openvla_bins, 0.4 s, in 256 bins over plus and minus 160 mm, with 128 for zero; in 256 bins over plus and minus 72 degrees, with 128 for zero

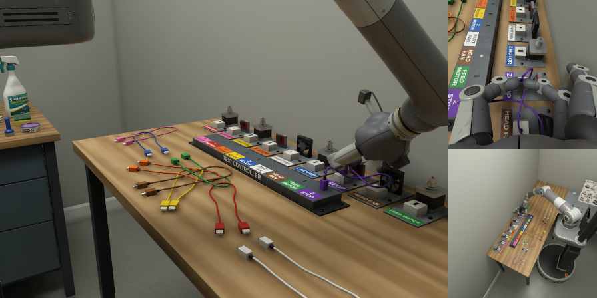R 267 33 948, -34 42 84, 88 -19 44, 5, tips 0 -16 158, 30 95 176, 0 12 160, -30 95 176. Base. Camera 378, -1 -95 -31

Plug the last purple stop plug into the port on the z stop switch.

129 124 125 128 128 128 0 128 128 128 128 128 128 128 128 128 128 128 128 128 128 128
